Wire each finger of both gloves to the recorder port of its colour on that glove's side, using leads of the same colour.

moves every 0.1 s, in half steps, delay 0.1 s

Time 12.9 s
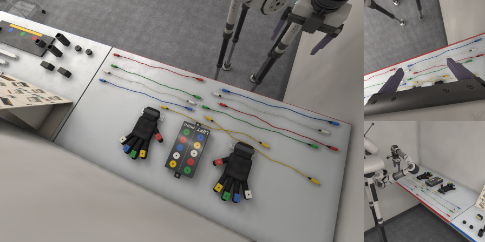C573 R576610341500600500587499450110e498577378

hold
R500496500
R500482500e500482500
R500466500e500464500
R500452500e500452500
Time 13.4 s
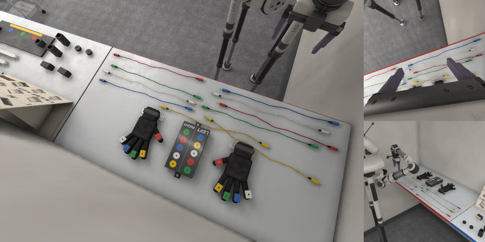C573 R576608341500600500587500450110e498576378

R500444500e502450500
R500444500e502452500
R500454500e500456500
R500458500e500458500
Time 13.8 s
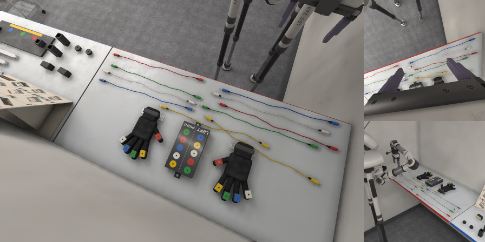C573 R576597341500600500587500450110e498566378

R500460500e500458500
R500460500e500458500
R500470500e498462500
Re498478500
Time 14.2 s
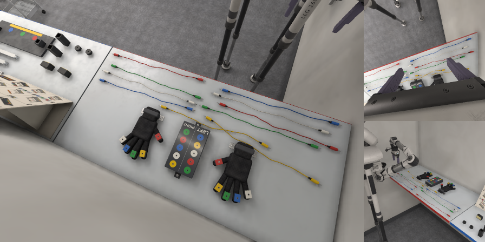C573 R576588341500600500587500450110e498558378

hold
hold
R500498500
hold
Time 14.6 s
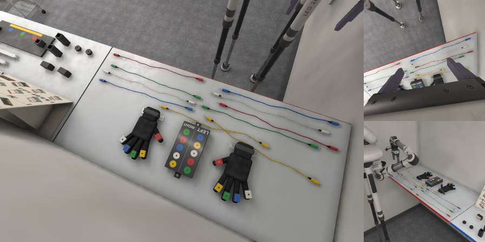C573 R576588341500600500587500450110e498555378

hold
B506494500
B515485500
B525475500
B530469500
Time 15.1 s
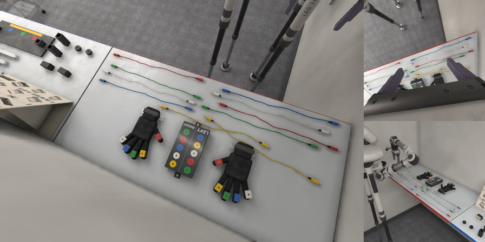C573 R574587340500600499587500450110e495555377

B530469500
B524474500
B515484500
hold
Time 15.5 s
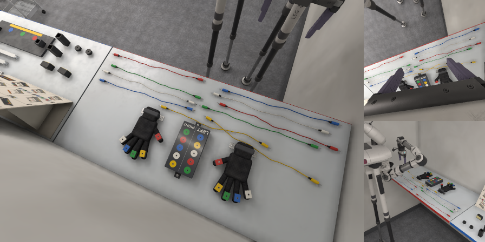C573 R556588336501600500587499450110e479555373

hold
hold
hold
hold
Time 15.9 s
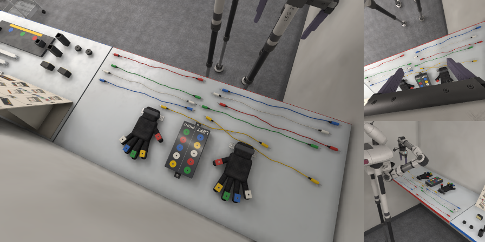C573 R555588335500600500587500450110e477555373

hold
hold
hold
R500502500
